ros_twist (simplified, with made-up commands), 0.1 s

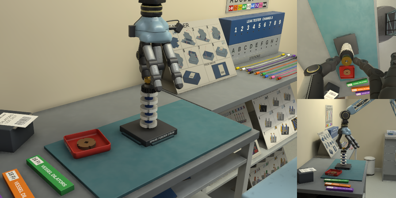R 637 38 199, 0 0 -100, -96 29 0, 36, tips 0 -30 176, 30 125 157, 0 29 178, -30 125 157. Camera -60 639 505, 70 -60 -38, -65 -76 2

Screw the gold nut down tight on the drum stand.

twist: {linear: {x: -0.008, y: 0.005, z: -0.001}, angular: {x: 0.00, y: 0.00, z: 0.00}}
gripper: {position: 0.023}
thumb: {thumb_x: 0.000, thumb_y: 0.040, thumb_z: 0.000}
index: {index_x: 0.000, index_y: 0.000, index_z: 0.000}
middle: {middle_x: 0.000, middle_y: -0.040, middle_z: 0.000}
ring: {ring_x: 0.000, ring_y: 0.000, ring_z: 0.000}
